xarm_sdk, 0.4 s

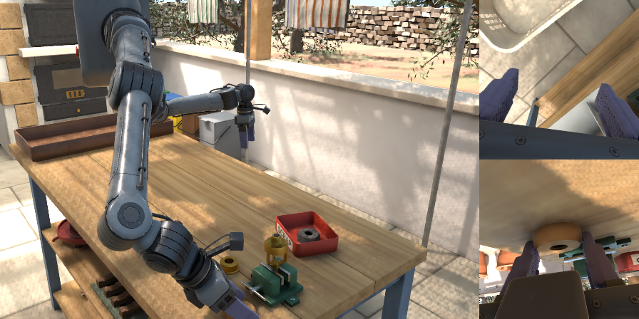R 165 -816 821, 64 4 -77, -6 100 0, 54. L 525 210 778, 7 -6 -100, -58 -82 1, 94. Camera -48 -1444 1370, 29 89 -36, 95 -31 1
right.set_servo_cartesian([164.6, -815.7, 821.2, 180.0, 39.9, -176.7])
right.set_gripper_position(489)
left.set_servo_cartesian([525.4, 210.4, 778.3, 179.5, -5.1, -35.1])
left.set_gripper_position(850)

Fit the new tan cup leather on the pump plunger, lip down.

right.set_servo_cartesian([165.8, -815.9, 850.4, 179.9, 39.6, -180.6])
right.set_gripper_position(399)
left.set_servo_cartesian([525.4, 210.3, 778.4, 179.5, -5.1, -35.1])
